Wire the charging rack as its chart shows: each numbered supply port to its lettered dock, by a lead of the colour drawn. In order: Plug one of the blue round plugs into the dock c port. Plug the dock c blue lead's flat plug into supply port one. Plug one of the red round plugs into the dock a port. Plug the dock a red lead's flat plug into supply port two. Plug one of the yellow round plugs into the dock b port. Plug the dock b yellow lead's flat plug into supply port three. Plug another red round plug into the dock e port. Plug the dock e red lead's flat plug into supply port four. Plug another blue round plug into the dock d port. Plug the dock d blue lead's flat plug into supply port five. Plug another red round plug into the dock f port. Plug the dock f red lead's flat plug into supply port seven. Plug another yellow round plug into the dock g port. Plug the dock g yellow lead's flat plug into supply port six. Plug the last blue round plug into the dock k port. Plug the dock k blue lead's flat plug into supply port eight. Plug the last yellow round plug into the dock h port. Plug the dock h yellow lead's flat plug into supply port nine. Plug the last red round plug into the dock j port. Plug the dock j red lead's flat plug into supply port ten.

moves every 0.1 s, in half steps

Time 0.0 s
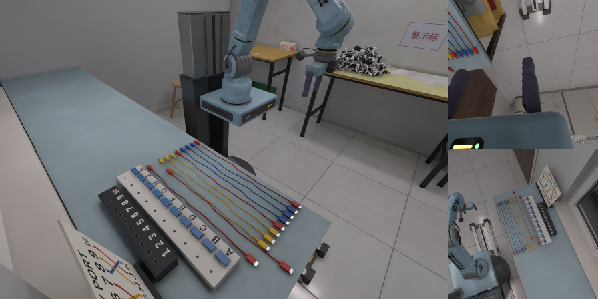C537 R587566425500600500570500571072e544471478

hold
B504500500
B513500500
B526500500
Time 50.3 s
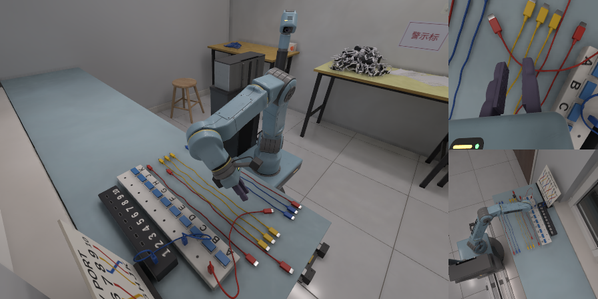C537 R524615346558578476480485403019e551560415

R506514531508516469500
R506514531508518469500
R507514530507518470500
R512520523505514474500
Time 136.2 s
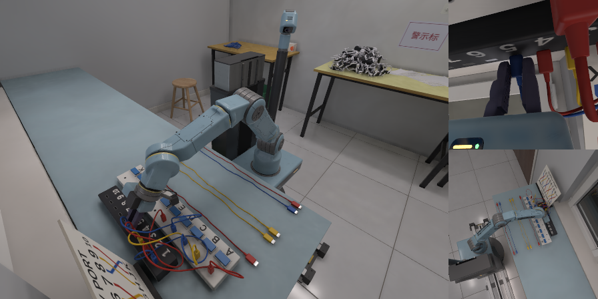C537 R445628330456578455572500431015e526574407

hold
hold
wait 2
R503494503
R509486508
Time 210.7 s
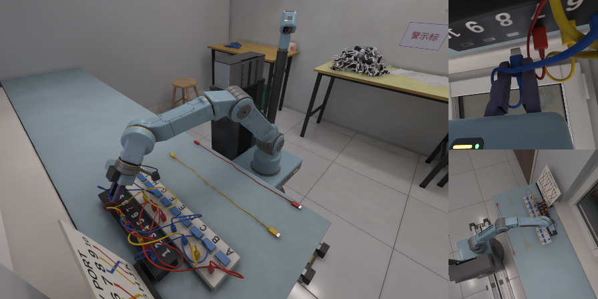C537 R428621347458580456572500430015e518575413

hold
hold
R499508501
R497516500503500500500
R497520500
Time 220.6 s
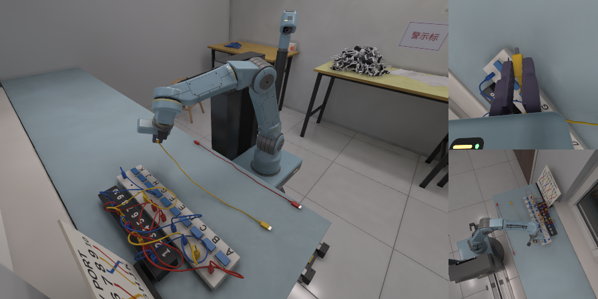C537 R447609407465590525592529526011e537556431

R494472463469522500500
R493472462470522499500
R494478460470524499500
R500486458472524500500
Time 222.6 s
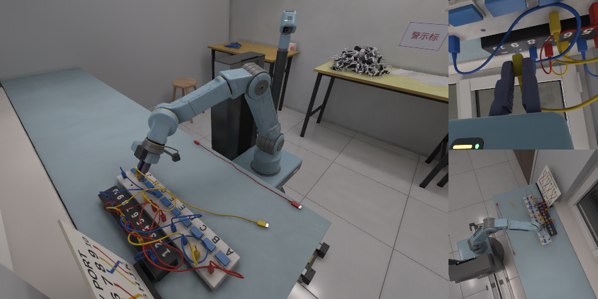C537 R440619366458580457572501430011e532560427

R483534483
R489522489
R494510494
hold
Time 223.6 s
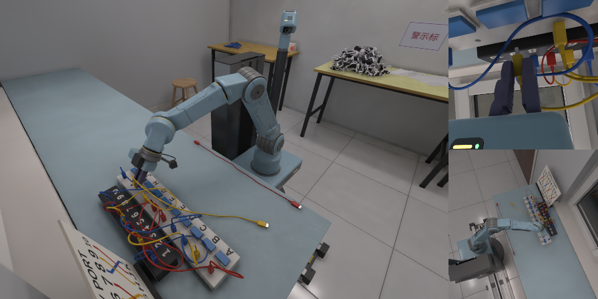C537 R438623364458580457572501431011e529562424

hold
R503510500497502500500
R503518500496502501500
R501520501
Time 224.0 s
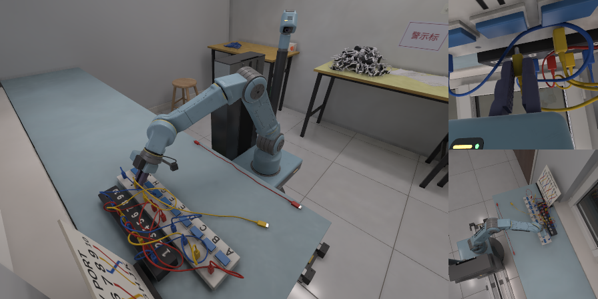C537 R438626364457579456571500430011e529562425

R501520501
R501520499
R500520500
R503522500
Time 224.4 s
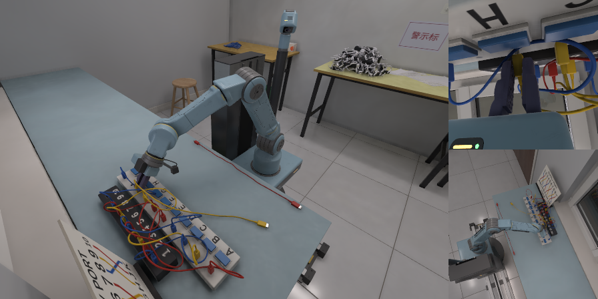C537 R438629364456578455571500430011e528563425

R503526500
hold
R501520499
hold
hold
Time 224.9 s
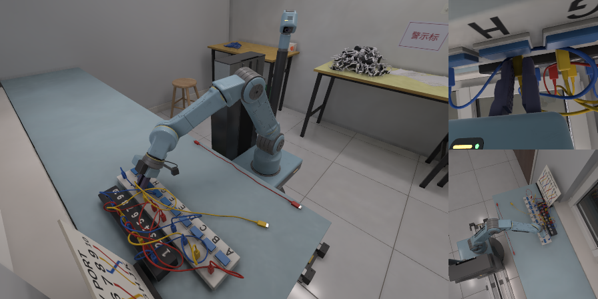C537 R438630364455577455571500430011e528563425

R503506500
R503498500
R503496500
hold
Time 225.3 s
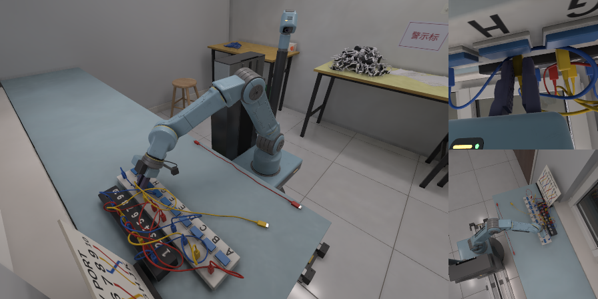C537 R438630364456578456571500430011e528563424

hold
R503496500500500500510
R503496500500500500508
hold
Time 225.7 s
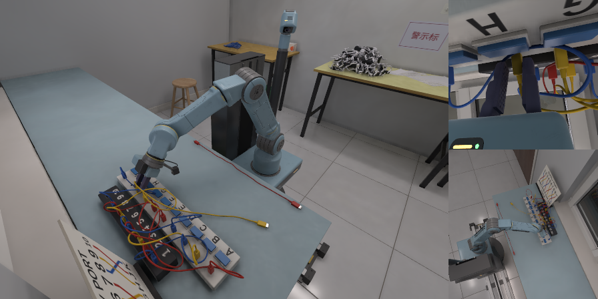C537 R439630364456578456571500430019e528563424

R499500501
hold
R500502500
R503498500
R507490504
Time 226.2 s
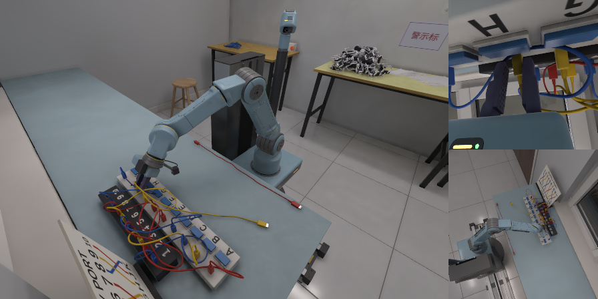C537 R439630364456578456571500430019e528563424

R514474514
R523458525
R530446532500502497500
R534442534500504492500
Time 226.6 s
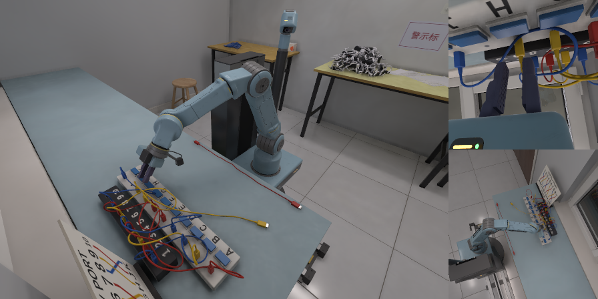C537 R444621369457579456571500429019e534558429

R534444534503508483500
R533448532505514474500
R533458524508516469500
R537464517508516469500
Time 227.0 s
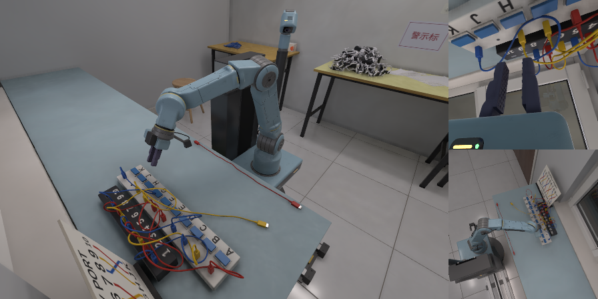C537 R451610376467587462563490423019e539555433

R544478501508516469500
R552490484508516469500
R556500474508518469500
R560502470507518467500
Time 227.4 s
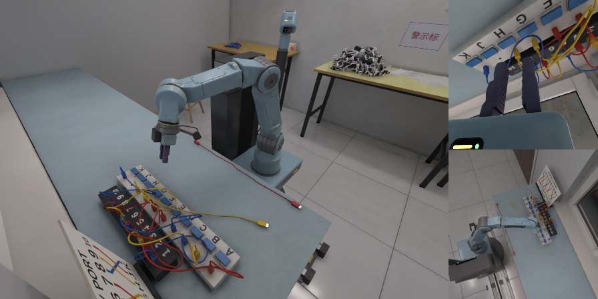C537 R462607374484594471549482415019e541555430

R559504468507516467500
R559504468508516466500
R560502470507516467500
R562502468507516467500
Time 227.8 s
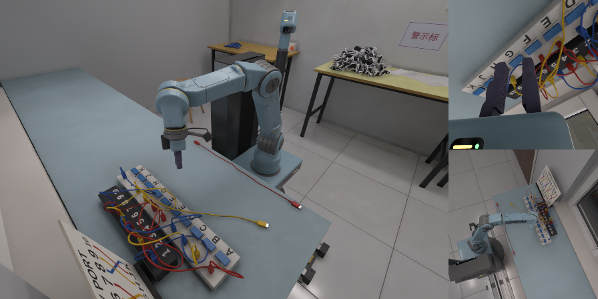C537 R475607368504597476533476409019e541557426

R559506468508516469500
R556512468508516469500
R556518471507516467500
R556524471507518467500
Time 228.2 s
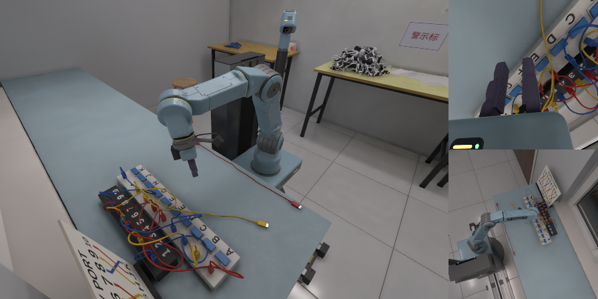C537 R488609361524595480515476404019e540560421

R555524473507518467500
R555522473507516467500
R555524473507516470500
R556522471507516470500
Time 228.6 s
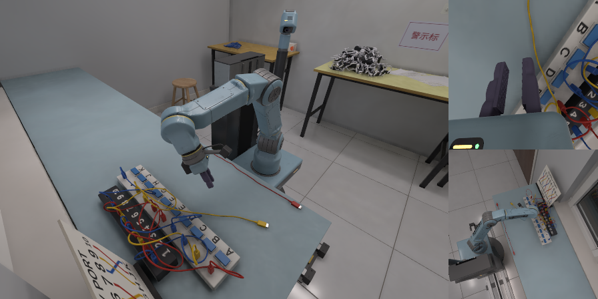C537 R500614355543588480496480402019e541562417

R555522473507516467500
R553522471507518467500
R553522471505518469500
R553522471507516470500
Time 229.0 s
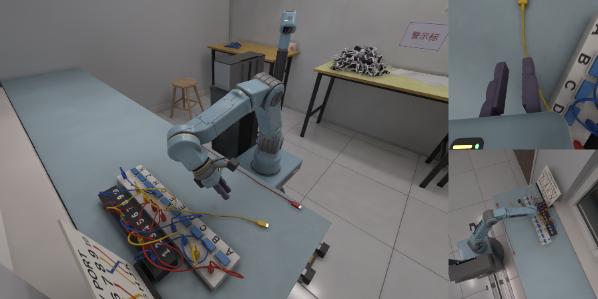C537 R512619349560576477479488403019e541564413

R553522471508516469500
R553522471505516469500
R545526477504514476500
R537534483504510484500
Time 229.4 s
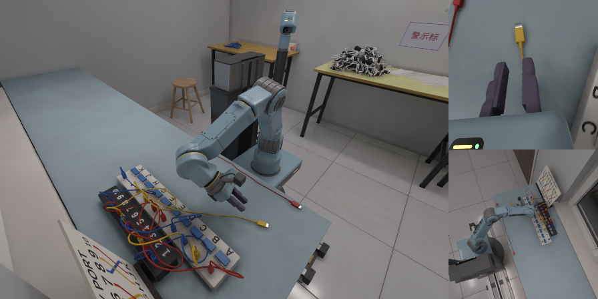C537 R524624343573563473467498406019e543566409

R525536488503504491500
R515530493
R508520497
hold
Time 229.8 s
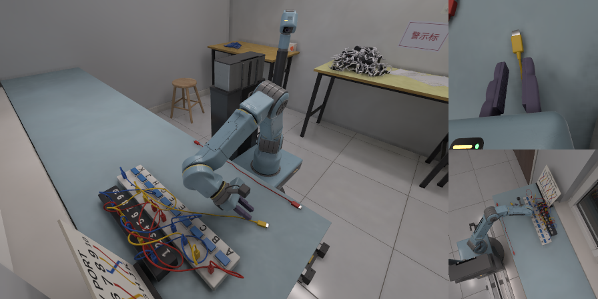C537 R528631341575560472465501406019e544568406

hold
R500500500
hold
R507504499
R518508493
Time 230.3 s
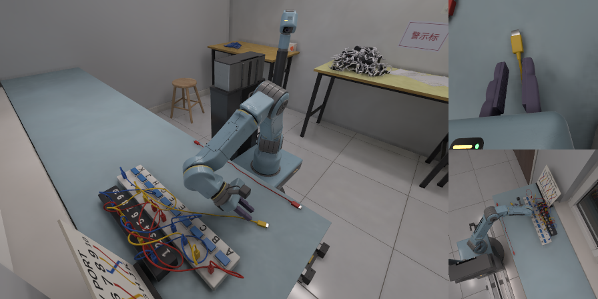C537 R528631341575560472465501406019e544568406

R530512487499500499500
R535516487
R530520490
R518518493499500501500
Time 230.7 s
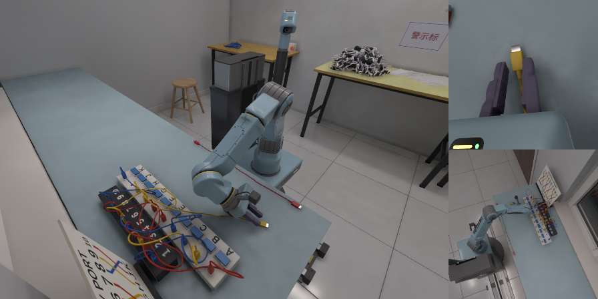C537 R535635338575560472465500406019e548568404

R510516496
R507512499
R504510499
hold
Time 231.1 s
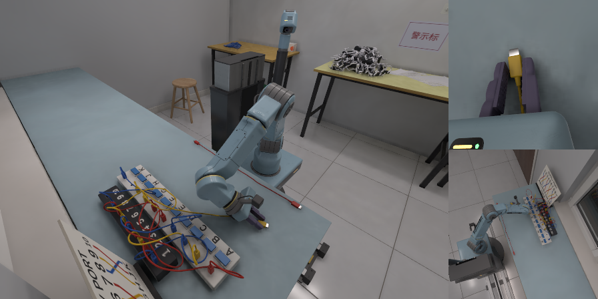C537 R537637337575560472465499406019e548568403

hold
R503504500500500500491
R503504500500500500491
R501504499500500500491
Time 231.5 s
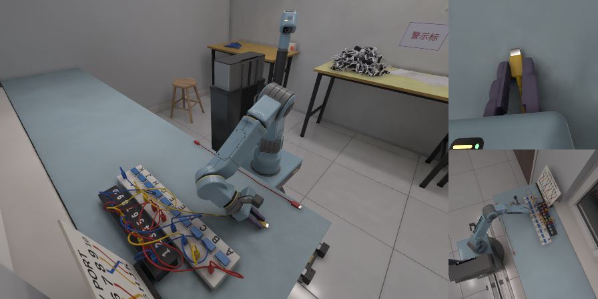C537 R537637338575560472465500406015e548568403

R501504499500500500492
R501500499501500501492
R501494499501500501492
R497478500499500501500
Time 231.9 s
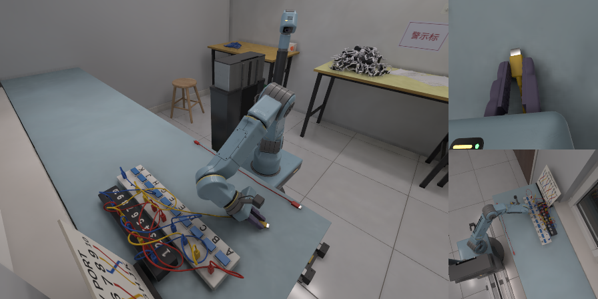C537 R537636337575560472465500406015e549568403

R490462502499498504500
R475452503497494511500
R458444506495488520500
R444438509493484527500
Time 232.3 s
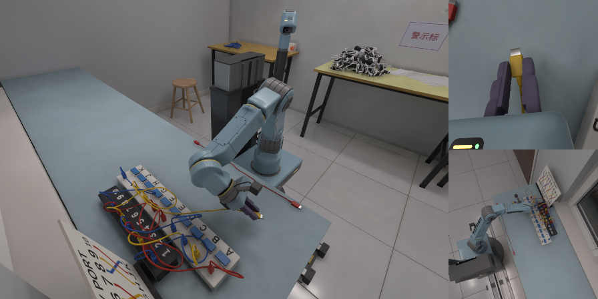C537 R530625339569568475472493404015e548566407

R438438509493484530500
R435436509495482531500
R434436511493482533500
R432438509492482531500
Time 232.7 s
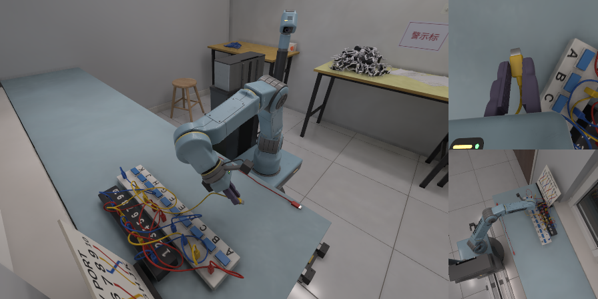C537 R515611341554581479488483402015e544565410

R429444509492482531500
R421460509493482533500
R415478512493482533500
R407492512492482531500
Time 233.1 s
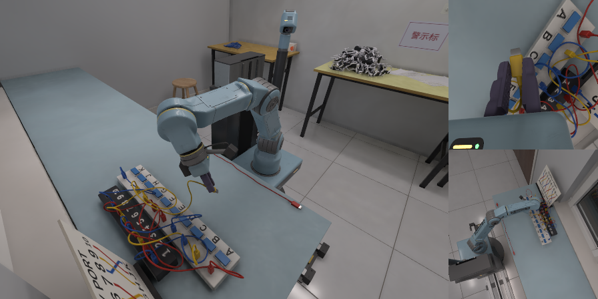C537 R498603343536591481506477403015e537567410

R404498512492482531500
R401502512493482533500
R403502514493482533500
R401502512492482534500
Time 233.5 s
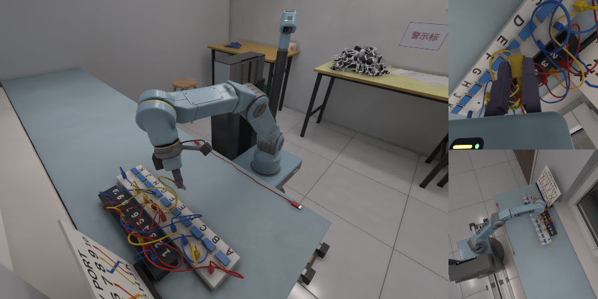C537 R476603346516597479526476406015e529571409

R401502512492482534500
R401502512492484534500
R401500512490484533500
R401500512492482531500
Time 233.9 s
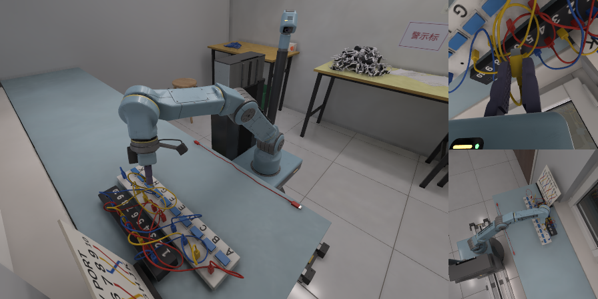C537 R454603349495596474544479413015e521575410

R400500511493482533500
R402500508492482534500
R402498508490482533500
R410504509490482533500
